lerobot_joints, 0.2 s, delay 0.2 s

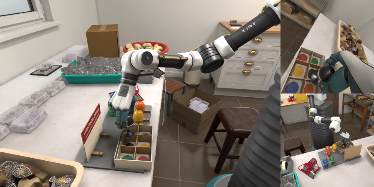R joints 24 36 78 57 -75 -40, 523 -422 131, -1 0 -100, 84 53 0, 40, tips 15 18 124, 24 73 125, 6 74 125, -10 42 56, -22 41 51. Torso joints 396. Base. Camera 759 5 546, -49 -70 -52, -81 58 -2
{"j1.pos": 24.4, "j2.pos": 36.0, "j3.pos": 77.9, "j4.pos": 57.1, "j5.pos": -75.1, "j6.pos": -39.8, "grip.pos": 42, "thumb_x.pos": 15.1, "thumb_y.pos": 18.2, "thumb_z.pos": 124.0, "index_x.pos": 23.7, "index_y.pos": 73.4, "index_z.pos": 125.4, "middle_x.pos": 6.2, "middle_y.pos": 73.8, "middle_z.pos": 125.2, "ring_x.pos": -9.7, "ring_y.pos": 41.7, "ring_z.pos": 56.1, "little_x.pos": -21.7, "little_y.pos": 41.4, "little_z.pos": 50.9, "t1.pos": 396.3, "forward.pos": 0.0, "left.pos": 0.0, "turn_left.pos": 0.0}

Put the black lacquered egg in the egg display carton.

{"j1.pos": 26.0, "j2.pos": 32.8, "j3.pos": 75.9, "j4.pos": 54.8, "j5.pos": -75.3, "j6.pos": -42.5, "grip.pos": 26, "thumb_x.pos": 16.1, "thumb_y.pos": 30.9, "thumb_z.pos": 122.1, "index_x.pos": 22.9, "index_y.pos": 66.8, "index_z.pos": 124.4, "middle_x.pos": 6.2, "middle_y.pos": 68.2, "middle_z.pos": 124.0, "ring_x.pos": -10.6, "ring_y.pos": 43.2, "ring_z.pos": 55.6, "little_x.pos": -21.4, "little_y.pos": 41.4, "little_z.pos": 50.8, "t1.pos": 396.3, "forward.pos": 0.3, "left.pos": 0.0, "turn_left.pos": 0.0}
